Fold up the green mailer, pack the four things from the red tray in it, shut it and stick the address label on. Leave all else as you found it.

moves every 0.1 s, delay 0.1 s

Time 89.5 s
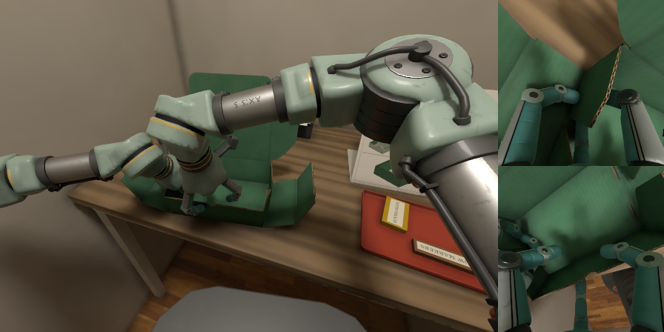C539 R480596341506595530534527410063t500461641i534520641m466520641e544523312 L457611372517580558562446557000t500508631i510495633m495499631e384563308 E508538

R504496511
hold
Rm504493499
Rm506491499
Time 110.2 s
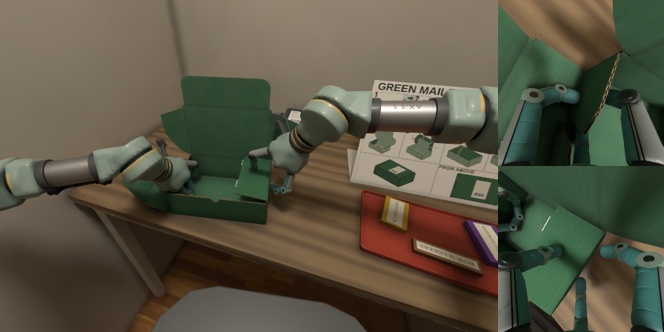C539 R514594359463586535591541494063t500460642i534520641m466519641e598534306 L457612372517578560561444556000t500508632i510495632m495499632e383564308 E508538

hold
hold
hold
R499509499499501494500t500501500
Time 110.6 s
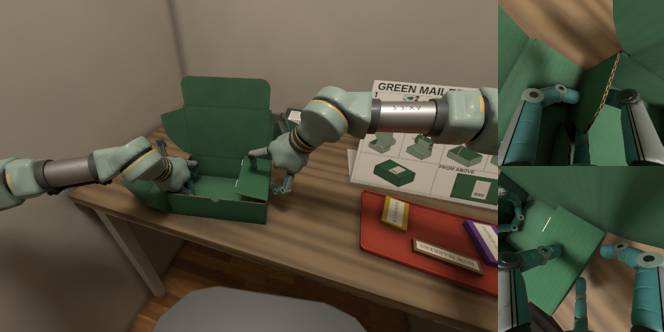C539 R514594359463586535591542494063t500460641i534520641m466519641e598534306 L457612372517578560561444556000t500508632i510495632m495499632e383564308 E508538

R497517498498502487500
R496523498497504481500
R497523498497504478500t500503497i498499497m502499497
R498521498497504478500t500504499i496498499m504498499
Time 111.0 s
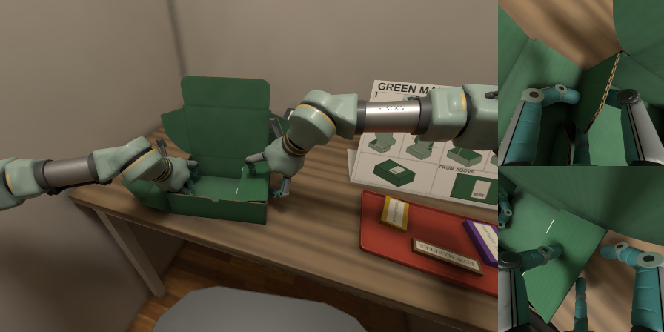C539 R514598359473590534595531491063t500460641i534520641m466519641e591532308 L457612372517578560561444556000t500508632i510495632m495499632e382564308 E508538

R499519499498503480500t500505499i494496499m506497499
R501515499499502485500t500504500i494497499m505497499 Lm522507479
R502511500501501491500t500503499
R503508500503501495500t500502499
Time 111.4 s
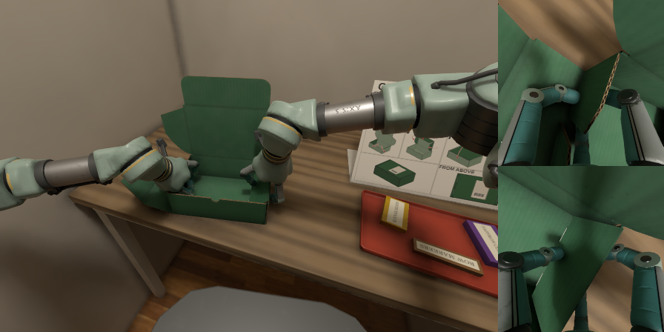C539 R514605359496595532599509487052t500465640i529517639m471517639e577528312 L457612372517578560561444556000t500508632i510495632m495499631e383564308 E508538

R503507500503501497500t500502499i499499499m501499499 Li477514477
R502506500504501498500t500502498i499499498m501499498
R502506500504501498500m502499498
R503505499505500498500t500502498i499499498m501499498
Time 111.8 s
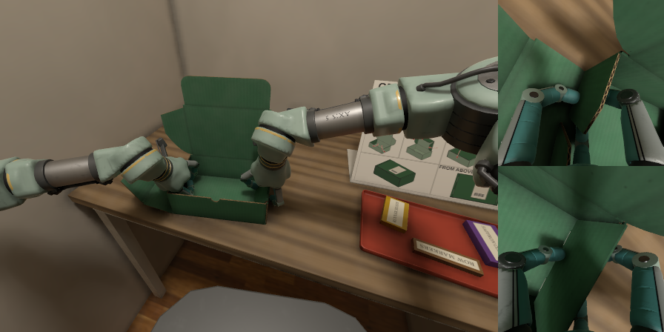C539 R515608359501594535599504486047t500467638i526515637m473515637e575528312 L457612372517578560561444556000t500508632i510495632m495499631e383564308 E508538

R503505499506500499500t500502498i499499498m501499498
R503504499507500499500t500503498
R503504499507500499500t500504498i498499498m502499498
R503504499506500499500t500510494i493496494m507496494
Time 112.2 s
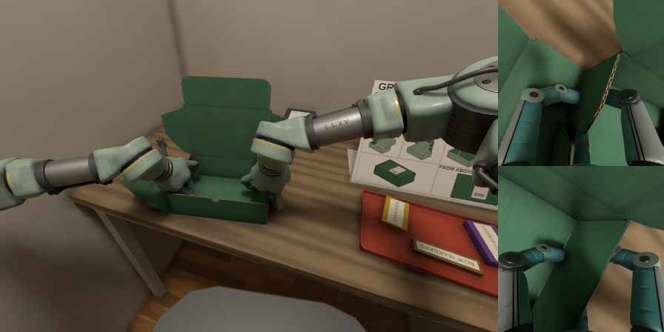C539 R515609359502591542599504486044t500466636i525514635m475514635e575528313 L457612372517578560561444556000t500508632i510495632m495499631e383564308 E508538

R503503499504500499500m507496494
R503503499504501499500t500510495i494497496m506497496
R503501499504501499500i497498498
R503501499504500499500t500509496i497498499m503498499
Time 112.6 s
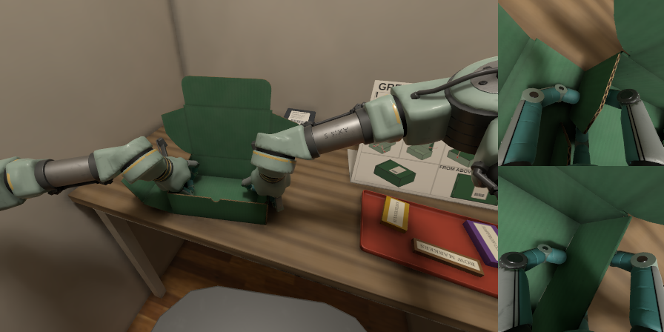C539 R515610359503588547599504487033t500470633i518511630m481511630e574528313 L457612372517579559561444556000t500508632i510495632m495499631e383564308 E508538

R503500499503500499500t500512496i495496498m505496498
R503500499503500499500i495496498
R503500499t500513495i494495498m506495498
Rt500513494i494494497m506494497
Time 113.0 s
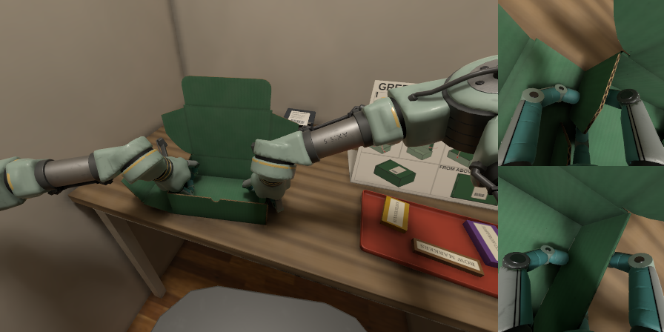C539 R516611359504586550599503487027t500473633i516510629m484510629e574528313 L457612372517579559561444556000t500508632i510495632m495499631e383564308 E508538

Rt500513494i493494497m507494497 Lm523507479
Rt500514493i493493496m507493496
Rt500514492i493492495m507492495
Rt500515492i492492495m507491495
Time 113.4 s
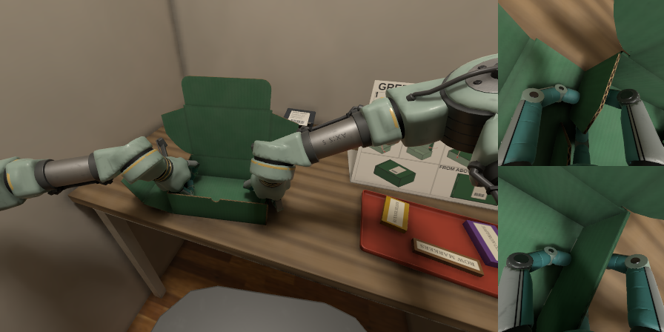C539 R516611359505586550599502486019t500477633i512509629m488509629e573528313 L457612371517579559561444556000t500508632i510495632m495499632e383564308 E508538

Rt500516491i492491494m507491495
hold
Rt500516490i494490494m507490494
hold
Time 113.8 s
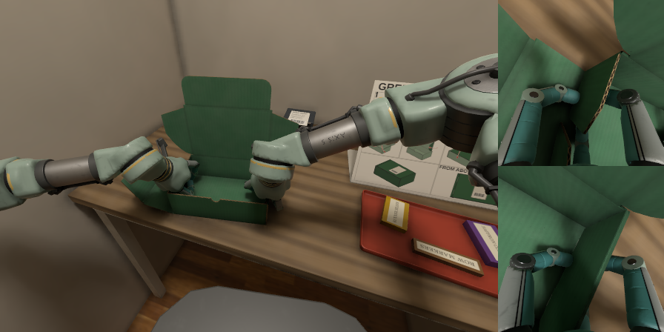C539 R516611359506586550599502485014t500480633i508508628m491508629e573527313 L457612371517579559561444556000t500508632i510495632m495499632e383564308 E508538

Rt500516489i493490494m507489494
hold
Rt500517487i493489492m507489492
Rt500520486i490487491m510487491
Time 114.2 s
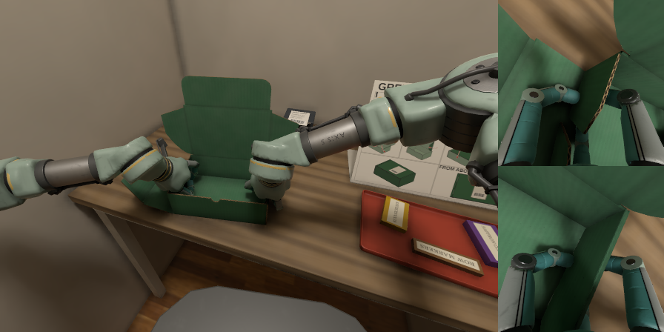C539 R516611359506586550599501485011t500481634i508508629m492508629e572527313 L457612371517579559561444556000t500508632i510495632m495499632e383564308 E508538

Li477515477
Rt500521484i489487490m511486490
Rt500521484i489486490m511486489
hold
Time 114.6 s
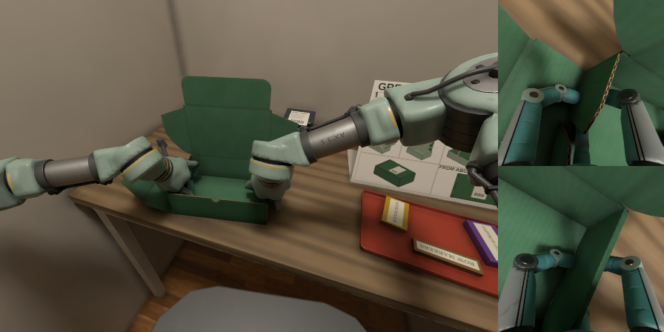C539 R516611359507586550599501485008t500483634i507507629m494507629e572527313 L457612371517579559561444556000t500508632i510495632m495499632e383564308 E508538

Rt500521482i488486488m512485487
hold
Rt500522480i487485487 L500505498m523506479
L500503498
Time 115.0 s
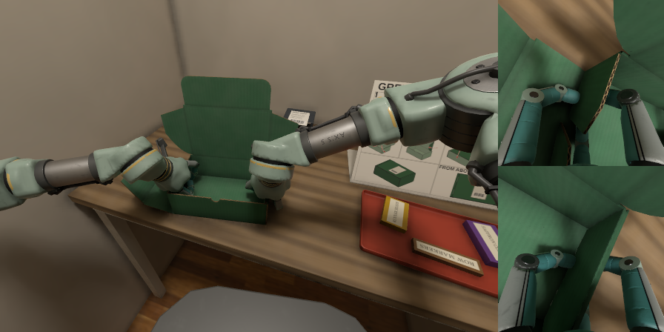C539 R516611359506586550599501485007t500484634i506507629m494507629e572527313 L457612371517579559561444556000t500508632i510495632m495499632e383564308 E508538

L500502499
hold
hold
R501506500501499500500t500519483i490486490m510486489
R501514499501500499500t500516486i494488494m506488493
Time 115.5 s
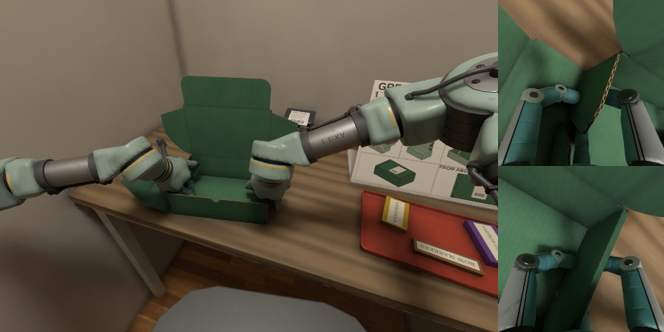C539 R516611359507586550599501485007t500485634i506507629m494507629e572527313 L457611371517579559561444556000t500508632i510495632m495499632e383564308 E508538

R500520499t500514488i497490496m503489495
R501525499t500509494i494493495m506493495
R501525499t500507495i496494495m504494495
R502523499502498500500t500506497i496493496m503493496
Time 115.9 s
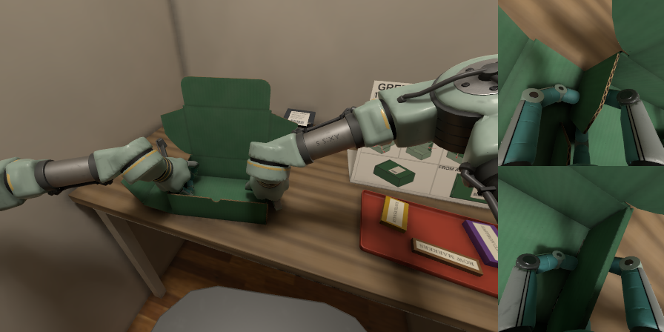C539 R516612360508587549599500483006t500487631i506508630m494508630e571529314 L457612372517578560561444556000t500508632i510495633m495499632e383564308 E508538

R502521499t500504498i497493497m502493497 Lm521510478
R501520500m501493497
R500519500i497493498
R499519501t500503498m500493498
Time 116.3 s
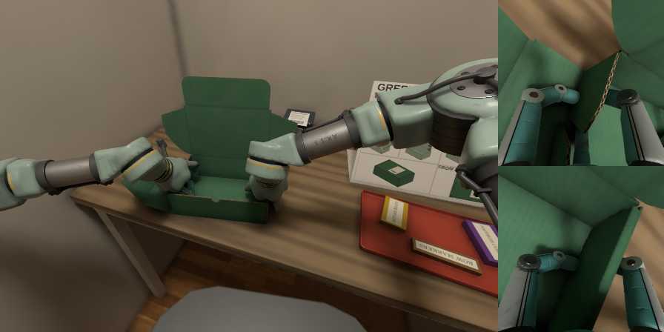C539 R515613360508588547599500484007t500488631i507509629m495509630e571529315 L457611372517578560561444556000t500508632i510495633m495499632e383564309 E508538

hold
Rt500502499i498496499m501496499
Rt500501500i499498500m500498500
Rt500499500i501500500m499500500
R500519501t500497500i502500500m498500500
